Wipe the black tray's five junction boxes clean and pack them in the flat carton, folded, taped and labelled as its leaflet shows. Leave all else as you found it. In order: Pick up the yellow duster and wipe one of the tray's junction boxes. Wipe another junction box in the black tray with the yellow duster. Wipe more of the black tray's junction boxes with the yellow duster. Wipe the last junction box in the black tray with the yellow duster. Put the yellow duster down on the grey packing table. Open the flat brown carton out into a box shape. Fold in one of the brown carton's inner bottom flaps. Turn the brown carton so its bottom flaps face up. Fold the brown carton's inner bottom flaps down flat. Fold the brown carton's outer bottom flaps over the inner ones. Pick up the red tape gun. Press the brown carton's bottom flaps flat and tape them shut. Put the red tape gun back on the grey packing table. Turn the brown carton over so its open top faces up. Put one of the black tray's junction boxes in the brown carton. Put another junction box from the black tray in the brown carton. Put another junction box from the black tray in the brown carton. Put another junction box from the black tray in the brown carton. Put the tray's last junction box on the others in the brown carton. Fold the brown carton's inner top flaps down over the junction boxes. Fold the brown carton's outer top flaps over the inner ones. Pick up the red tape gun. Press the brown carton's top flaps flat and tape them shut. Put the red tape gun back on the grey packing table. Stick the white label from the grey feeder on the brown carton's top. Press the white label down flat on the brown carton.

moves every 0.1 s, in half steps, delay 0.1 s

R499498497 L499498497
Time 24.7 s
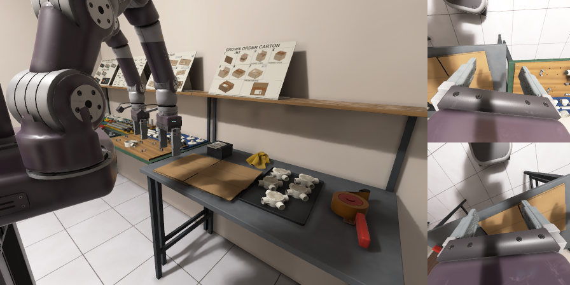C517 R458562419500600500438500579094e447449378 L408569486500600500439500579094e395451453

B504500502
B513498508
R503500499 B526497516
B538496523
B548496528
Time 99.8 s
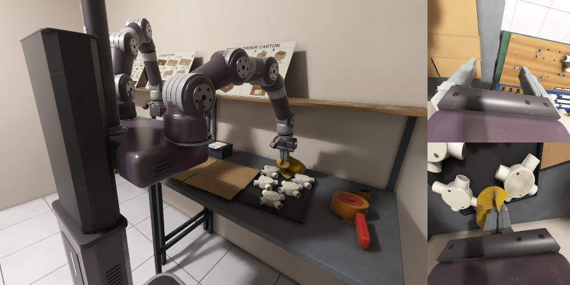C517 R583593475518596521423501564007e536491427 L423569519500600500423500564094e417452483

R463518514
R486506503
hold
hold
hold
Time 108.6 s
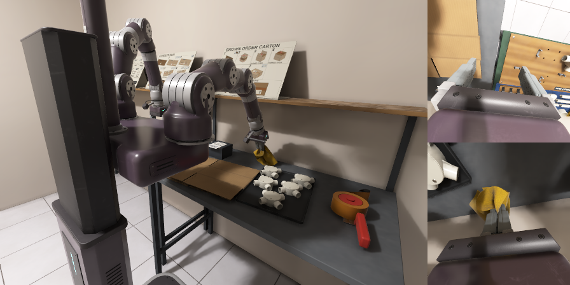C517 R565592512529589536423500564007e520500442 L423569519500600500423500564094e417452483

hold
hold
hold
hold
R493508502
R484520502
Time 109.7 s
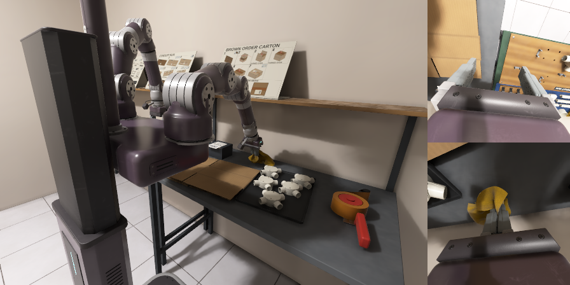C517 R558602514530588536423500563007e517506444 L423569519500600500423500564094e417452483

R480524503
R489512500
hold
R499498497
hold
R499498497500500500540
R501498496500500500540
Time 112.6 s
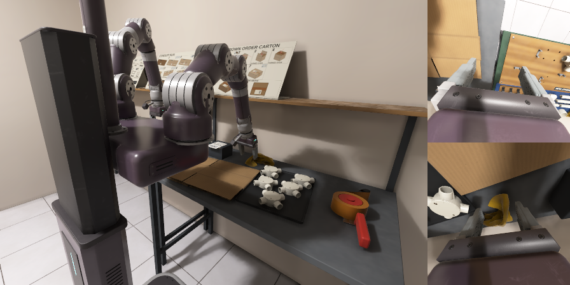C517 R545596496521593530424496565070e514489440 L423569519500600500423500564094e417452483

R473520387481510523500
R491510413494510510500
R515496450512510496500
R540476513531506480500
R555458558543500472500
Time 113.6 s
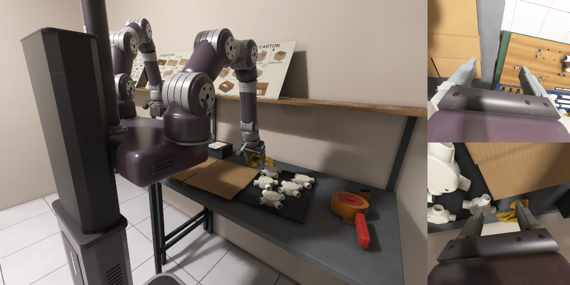C517 R550593474527587542419498558070e520479430 L423569519500600500423500564094e417452483

R495504485
R499500497
hold
B499500500
B491500500
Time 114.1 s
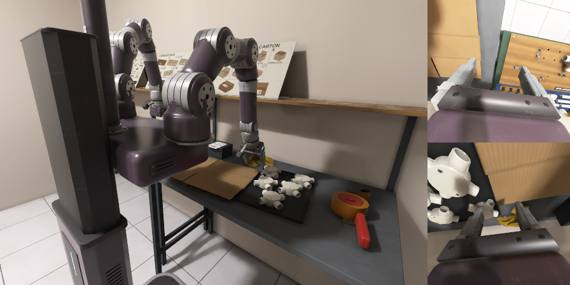C517 R549594470526588539417500555070e521478429 L423569519500600500423500564094e417452483

B476500500
B461500500
B451500501
B449500501
B454500501
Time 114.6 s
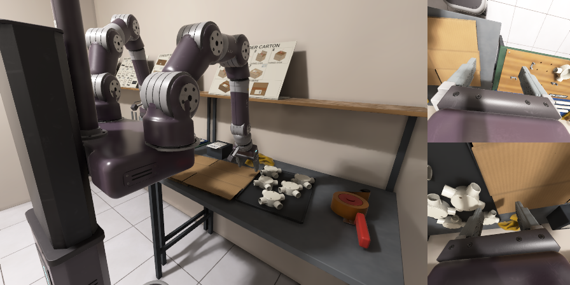C517 R537594456527588539417500555070e511477417 L411569505500600500423500564094e407451471

R507504505499500502500 B466500500
B482500500
hold
hold
hold
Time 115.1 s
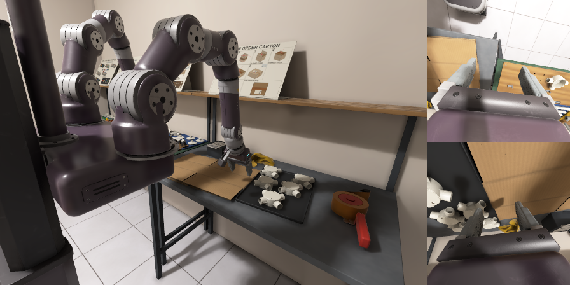C517 R530594448526588539417500555070e502478406 L404569496500600500423500564094e398452460

hold
hold
R498496495500500500460 L517516489500490500500
R501500498500500500460 L544540487500480500500
R502502501500500500460 L563560481500470500500
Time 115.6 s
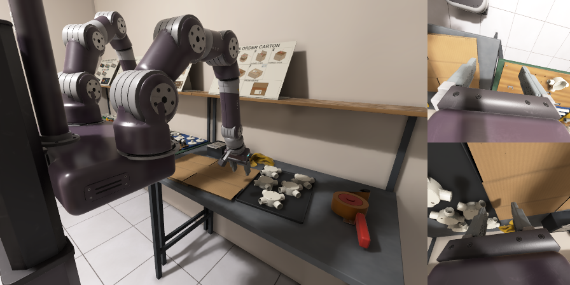C517 R530594447526588539417500555037e502478406 L406572495500600500420500560094e399453461

R502500501500500500470 L570566484503466497500
L570546525523472490500
L564518574546482481500
L560490600559494475500
L561476596559500475500
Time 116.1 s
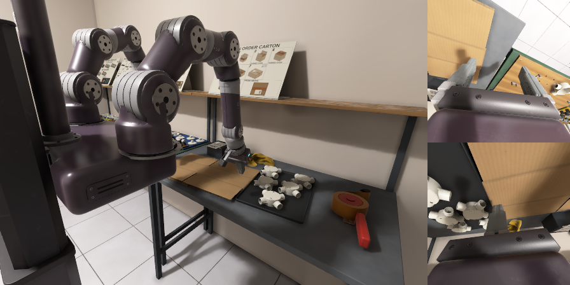C517 R530594448526588539417500555000e502478406 L424583504507597521408498540094e410462466

L571494551540506479500
L576524497519512484500
L586540454503516482500
L590546427491520479500
L576540426486518482500
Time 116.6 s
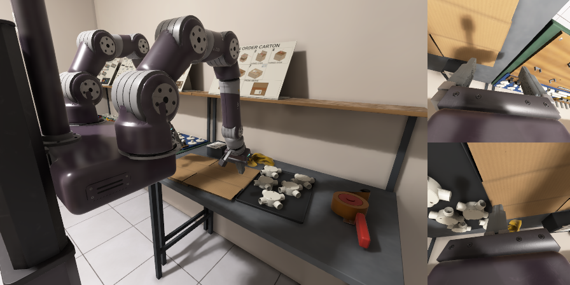C517 R530594448526588539417500555000e502478406 L444587507527588540412505547094e417469466

L554530437486514486500
L528516461491510490500
L508504484
hold
hold
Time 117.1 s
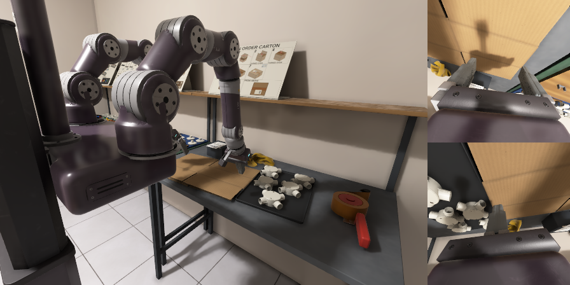C517 R530594448526588539417500555000e502478406 L454593497537588530418517554094e424475466

R499498497
hold
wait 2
R499514497 L499514497
R498530495 L501532498502498501500
R496540494 L501544498
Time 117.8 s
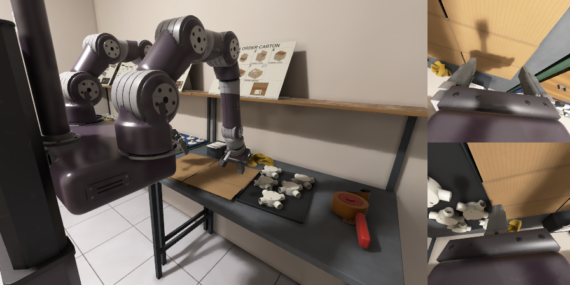C517 R530595448526588539417500555000e502479406 L454594497538588530418517554094e424476467

R498542495502498501500 L501544498
R498534495 L499534497
R498522495 L499524497500500500500
R497514497501500498500 L499516497
R499510497 L499510497
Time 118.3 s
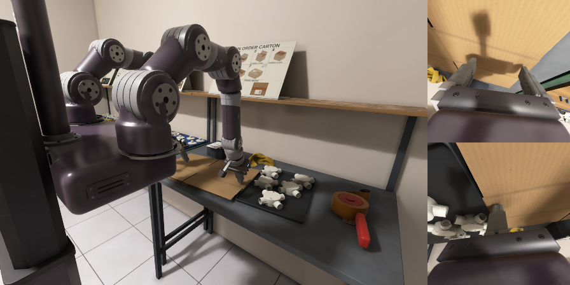C517 R530605447525588540416499554000e504488408 L454605497537588530417516554094e426485469

R499506497 L499504497
hold
hold
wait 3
R500498500
hold
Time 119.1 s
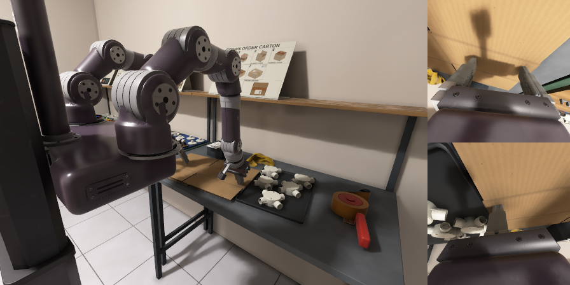C517 R530607447526588540416500554000e504489408 L454606497537588530417516554094e426487469

hold
R498498499
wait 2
R501502498 L498502499
R501504498 L498504499
hold
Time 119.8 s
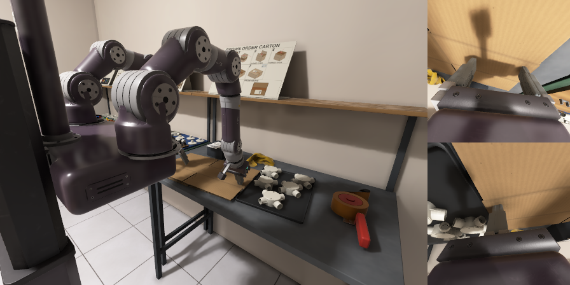C517 R530607447526588540416500554000e504490409 L454607497537588531417516554094e426487469

hold
L501502498
R497504497 L500504500
R491504496500502500500 L495502502
R481504493498504499500 L488502504500504500500
R469504490497506501500 L481502505498506499500
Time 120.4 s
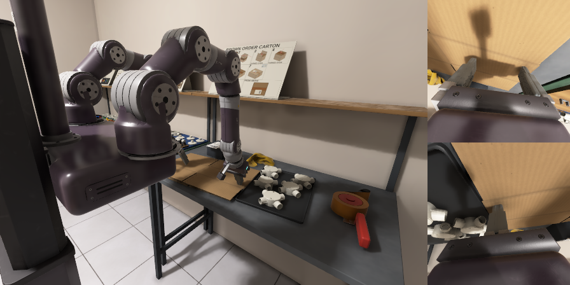C517 R529607447527588540417500555000e504490409 L454607497537588531417516554093e426488470

R459504489499508502500 L474502507498506499500
R456504487500508500500 L470502510498508499500
R456504487500508500500 L472502511498508499500
R459504491499508502500 L475502510498508499500
R463504490499506502500 L478502507500506500500
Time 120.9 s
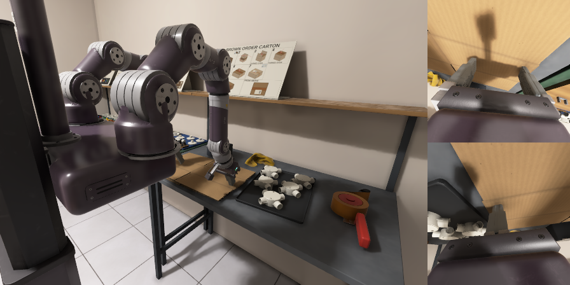C517 R519607445530588538421500561000e497489411 L447607500539588528422516560094e420488473

R473504492497504501500 L483502504500504500500
R481502493 L489500500498502499500
R491494496 L494492498
R501484496 L496482499
R515474489 L488474510
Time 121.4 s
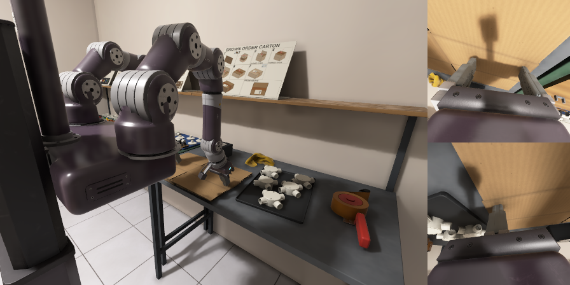C517 R514606444530588536422501563000e492488413 L444606501540588526423516562094e417487475

R527472474 L476470519
R544478459 L467472524
R554484454 L467476526
R537492469 L479486516
R513496488
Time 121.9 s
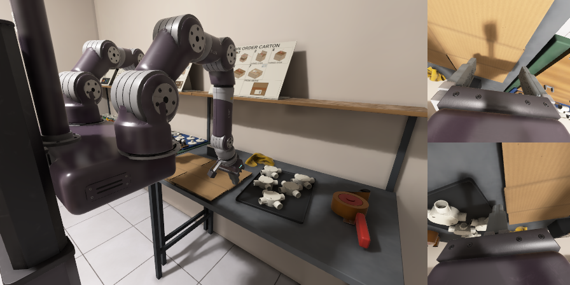C517 R524601435530588537422500563000e500482406 L437599507540588526423516562094e410481477

hold
hold
R495510496 L497508497
R493522495502502501500 L498520495
R495528496 L498526495
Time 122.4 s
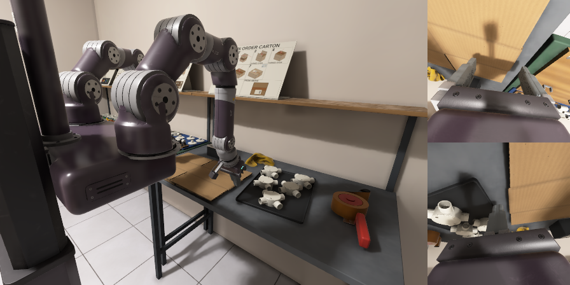C517 R524602435530588536422500563000e501482405 L437601507540588526423516562094e409481477

R497528497 L498526495
R497526497 L499524497
R497524497 L499522497
R499518497 L501518498
R501514498 L499514497
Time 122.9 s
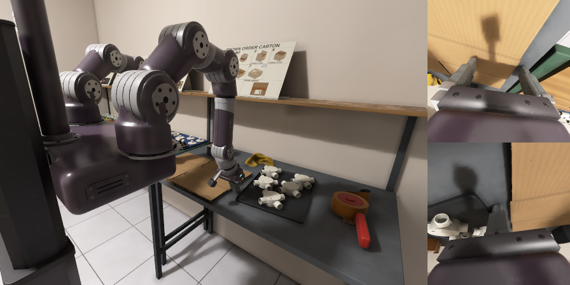C517 R524610434530588537423500564000e502490407 L437608507540588526423516562094e409488479

hold
hold
hold
R498502499 L501500496
R497500501
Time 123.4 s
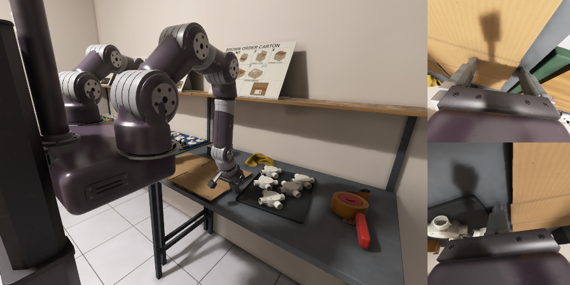C517 R524610434530588537423500564000e503491407 L437609507540588526423516562094e410490479

R494500504 L505500491
R489500506 L511500489
R488500508 L511500487
R488500508500500500500 L512500490
L509500493
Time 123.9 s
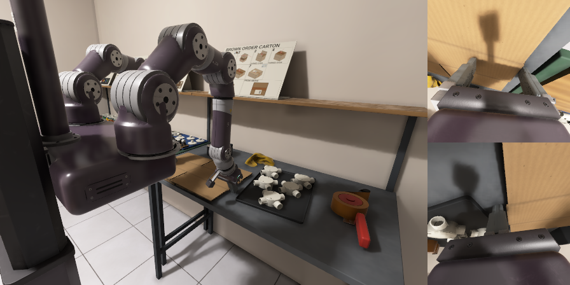C517 R522610436530588536423500564000e501491409 L438609505539588527423515562094e411490478

R497500503
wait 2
R499500502 L504496495
R497500503 L504492495
L504484495
L503474493
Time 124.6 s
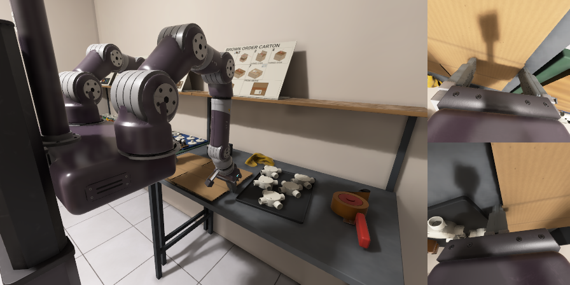C517 R521610436530588536423500564000e500491409 L439609505539588527423515562094e412489478

L505460491
L508450490
L511440487500502496500
L515434484502500494500
L518430481502500494500
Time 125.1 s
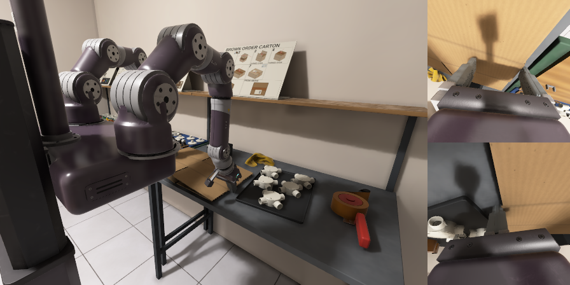C517 R521610436531588536423501564000e500491409 L440598504540588527423515562094e412479474

L523428479502500494500
L529424475503500493500
L534422468504500491500
R497498503507500509500 L540426464503500493500
R497498503513500516500 L545430462503500493500
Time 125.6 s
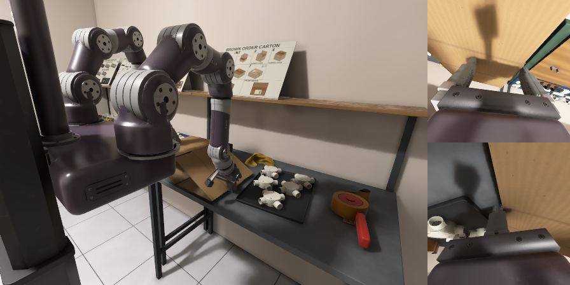C517 R521610436531588536423501564000e500491409 L445577499543584532423515562094e413462463

R499498504518500520500 L549434457504500491500
R499496504519500522500 L552440454504500491500
R499496502521500523500 L555448451502500490500
R497496501521500523500 L561454448502500490500
R497496501519500522500 L564462445501500492500
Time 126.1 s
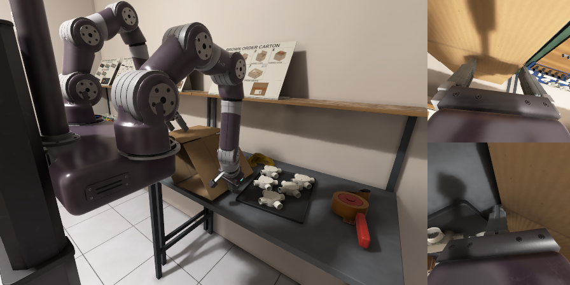C517 R521610437515586549425478562000e509492403 L457559489546580538423515562094e415449446

R499496502519500522500 L566470444501502492500
R499496502519500522500 L566480444502502490500
R499496502517500522500 L564490445500500489500
R499498502515500517500 L564498445499500491500
R499498502512500513500 L563506447497502490500
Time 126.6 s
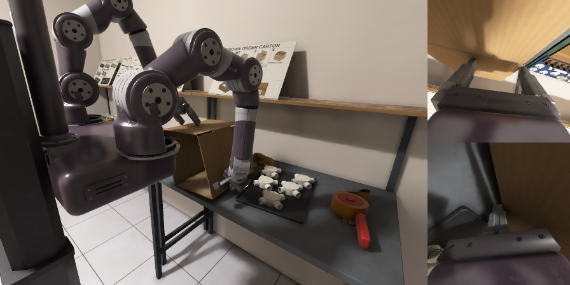C517 R521609437497578563432452556000e519496397 L473548476549576544423514562094e418444431

R500498500 L557512453495502490500
L547520462495502492500
L537524471
L530526477
hold
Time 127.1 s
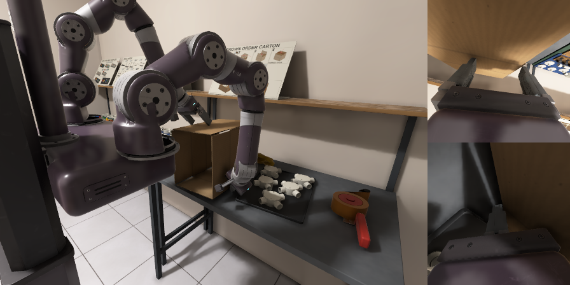C517 R521609436493574567435446553000e521498395 L485546466551572547423513563094e425444426

L508526495
hold
hold
R513472494499502502500 L504522500
R527444485501508503500 L504518500
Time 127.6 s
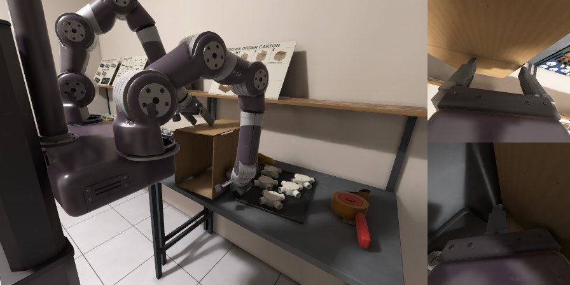C517 R521609436493574567435445553000e521498394 L487546464551572547424513563093e426444425

R548420480503522508500
R566408478505538515500
R575402477505548519500 L504518500492500499500
R575400477508550518500 L505520498495500502500
R562392483506544507500 L508520497499500504500
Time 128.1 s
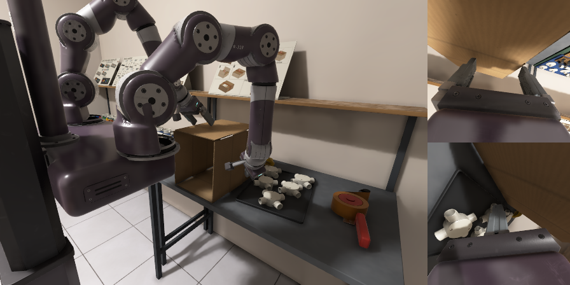C517 R536586429506571571459437566000e523479384 L487546464550573547423512563094e426444425

R542386491500530494500 L508520497500500504500
R507386505492506477500 L508518497500500504500
R476390519483486461500 L508518497500500506500
R448400525476470452500 L505518498499502504500
R428412526473462453500 L503518499499502504500
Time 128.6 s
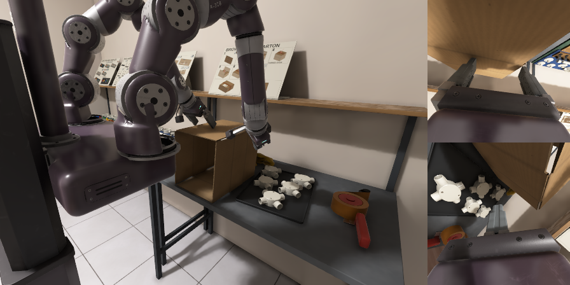C517 R539556429526571566455449573000e507453378 L489547462545573551422504563094e430444423

R412426524475458458500
R398440521481460465500 L499518502499502504500
R387456521489464474500
R380472522494466483500e436476477
R376486521499470487500
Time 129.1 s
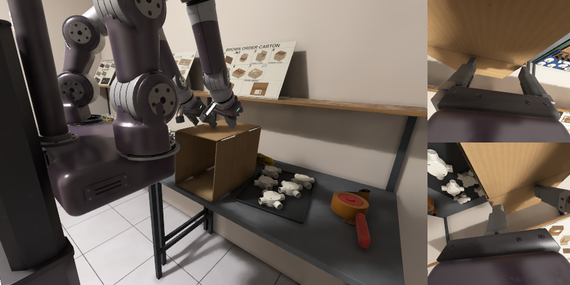C517 R513539434528572563420481557000e478439370 L489547462545573551422504563094e431444423

R378496517504474491500
R393506506504476495500
R417506498501482496500
R453504499501490498500
hold
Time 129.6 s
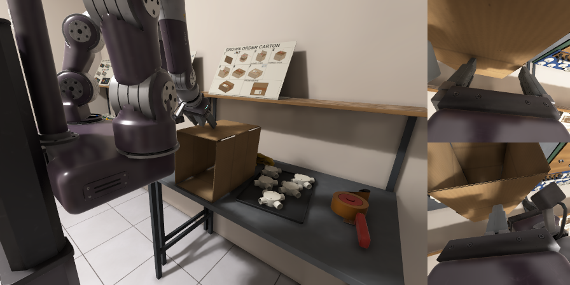C517 R486539436522569569410487541000e468437366 L489547462545573551422504563094e431444423

R497502503
R499502504499498502500
hold
R501500503
hold
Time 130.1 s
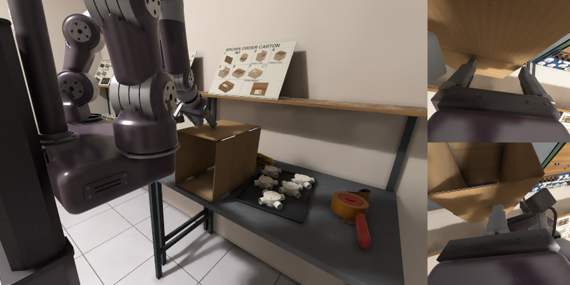C517 R485539436520569570409486540000e467437366 L489547462545573551422504563094e431444423

R501504503
R501518503
R501534503e511512545
R501544503e515520557
R500548504e514528559
R503550508
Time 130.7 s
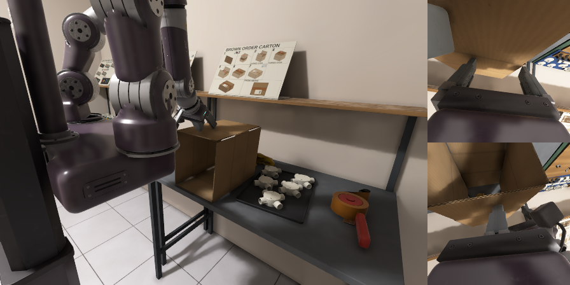C517 R485545436520569570409486540000e469440374 L489547462545573552422504563094e432444423

R507550509
R512552513
R515556517
R518552520
R519544522
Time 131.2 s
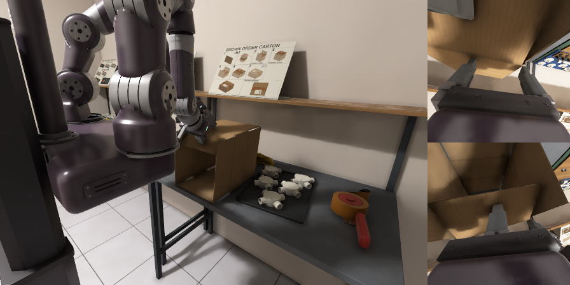C517 R488558439520568570409486539000e474451389 L489547462545573551422504563094e432444423

R521534523
R522530526
R523524528
R525516529
R523512528
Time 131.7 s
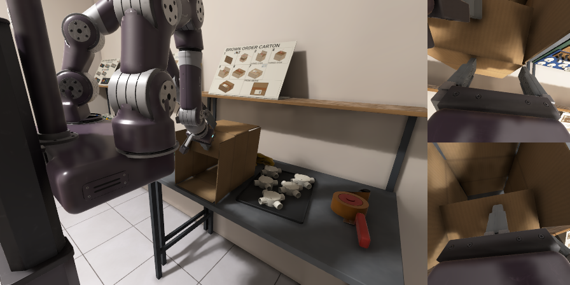C517 R492566445520568570409486539000e478458396 L489547462545573552422504563094e432444423

R522508526
R517506517
R514506514
R507506505
R499506497
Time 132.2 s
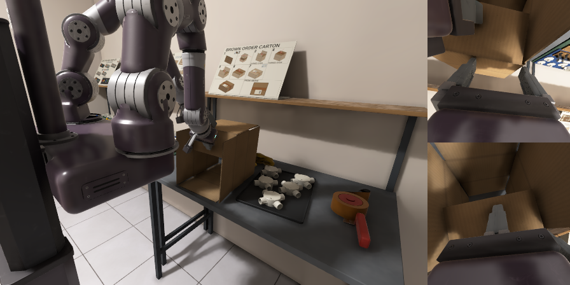C517 R494566447519569570409486539000e480459396 L489547463545572553422504562094e432444423

R486500480
R473488464
R461464451
R458452447
R472466466
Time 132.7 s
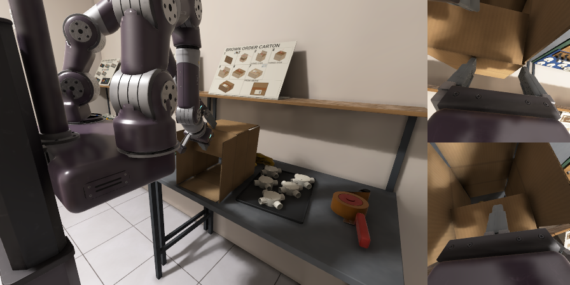C517 R489563440520569570409486540000e475455393 L489547463545573552422504562094e432444423

R491488490
hold
hold
R502500501 L501518498
hold
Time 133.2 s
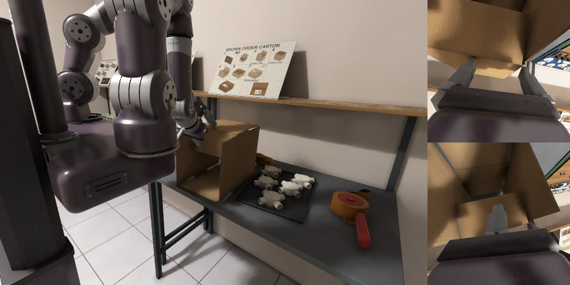C517 R485559436520569570409486540000e472451388 L489547463545573552422504562094e432444423

hold
R502500501
hold
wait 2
R499472497500498500540 L486492508499504508500
R501442498501498496540 L474468524500506511500
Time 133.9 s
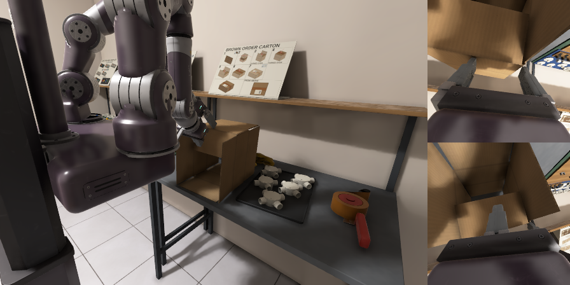C517 R485559436520569570409486540000e472451388 L489547463545573552422504562094e432444423

R523430519506492485540 L464456561510506508500
R551432545509486476540 L451464595518506509500
R578442560510484468540 L447482615522506510500
R592450561510484463516 L447496621524508511500
R601458554508484462500 L443504615525510512500
